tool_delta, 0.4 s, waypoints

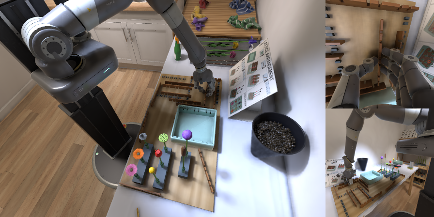R 199 791 701, 25 97 -6, 93 -26 -25, 6, tips 0 -16 176, 30 13 178, 0 13 178, -30 13 178. Base. Camera 835, -8 80 59, 100 10 0

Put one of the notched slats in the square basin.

R500502493500500500494t500506498i500496499m500496499r500496499 B500500500
